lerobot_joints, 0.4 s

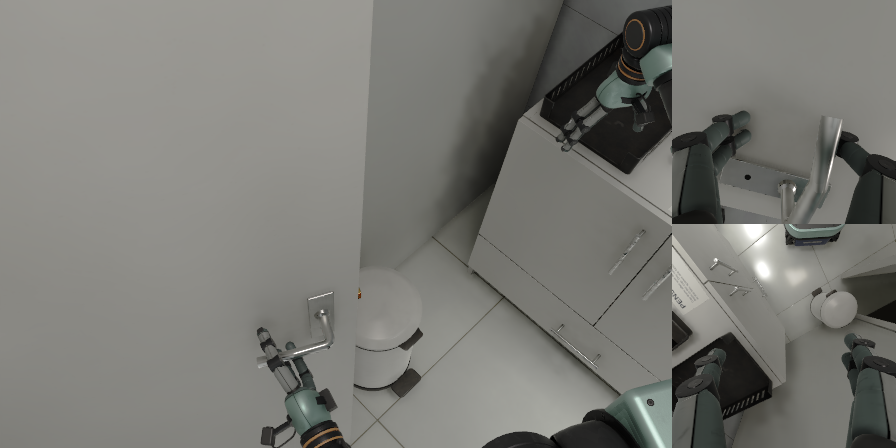R joints 54 0 56 0 -110 -90, 656 -236 1043, 0 0 -100, 0 100 0, 126, tips 0 -75 146, 12 74 147, -12 74 147. L joints -43 35 112 -100 -34 -31, 416 423 988, 97 22 -3, -3 27 96, 83, tips 0 55 144, 12 -45 147, -12 -45 147. Torso joints 812. Camera 34 414 1931, 52 -12 -84, -24 -97 -1
{"right_j1.pos": 54.2, "right_j2.pos": -0.1, "right_j3.pos": 55.8, "right_j4.pos": -0.1, "right_j5.pos": -110.1, "right_j6.pos": -90.0, "right_grip.pos": 100, "right_thumb_x.pos": 0.0, "right_thumb_y.pos": -74.9, "right_thumb_z.pos": 145.6, "right_index_x.pos": 11.5, "right_index_y.pos": 73.6, "right_index_z.pos": 146.7, "right_middle_x.pos": -11.5, "right_middle_y.pos": 73.6, "right_middle_z.pos": 146.7, "left_j1.pos": -42.9, "left_j2.pos": 35.0, "left_j3.pos": 112.0, "left_j4.pos": -99.7, "left_j5.pos": -34.0, "left_j6.pos": -31.4, "left_grip.pos": 66, "left_thumb_x.pos": 0.0, "left_thumb_y.pos": 55.4, "left_thumb_z.pos": 143.9, "left_index_x.pos": 11.5, "left_index_y.pos": -44.6, "left_index_z.pos": 146.5, "left_middle_x.pos": -11.5, "left_middle_y.pos": -44.6, "left_middle_z.pos": 146.5, "t1.pos": 812.4}

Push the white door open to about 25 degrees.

{"right_j1.pos": 54.2, "right_j2.pos": 0.0, "right_j3.pos": 55.8, "right_j4.pos": 0.0, "right_j5.pos": -109.9, "right_j6.pos": -90.0, "right_grip.pos": 100, "right_thumb_x.pos": 0.0, "right_thumb_y.pos": -74.9, "right_thumb_z.pos": 145.6, "right_index_x.pos": 11.5, "right_index_y.pos": 73.6, "right_index_z.pos": 146.8, "right_middle_x.pos": -11.5, "right_middle_y.pos": 73.6, "right_middle_z.pos": 146.8, "left_j1.pos": -45.3, "left_j2.pos": 38.7, "left_j3.pos": 117.1, "left_j4.pos": -91.7, "left_j5.pos": -39.7, "left_j6.pos": -51.9, "left_grip.pos": 60, "left_thumb_x.pos": 0.0, "left_thumb_y.pos": 47.6, "left_thumb_z.pos": 145.1, "left_index_x.pos": 11.5, "left_index_y.pos": -45.6, "left_index_z.pos": 146.4, "left_middle_x.pos": -11.5, "left_middle_y.pos": -45.6, "left_middle_z.pos": 146.4, "t1.pos": 812.4}
